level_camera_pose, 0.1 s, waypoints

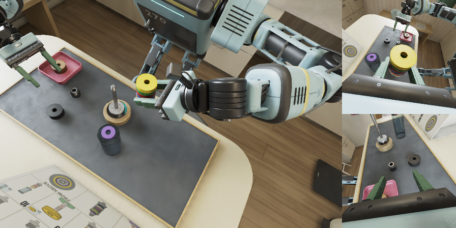R -315 564 408, 67 58 -47, -57 -1 -82, 73. L 2 417 277, -74 57 35, 43 0 90, 47. Base. Camera 1476, 14 87 47, 99 -16 0
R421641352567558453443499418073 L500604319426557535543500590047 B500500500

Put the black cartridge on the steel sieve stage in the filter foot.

R421641344566558453443498418072 L501604319425557535543501590037
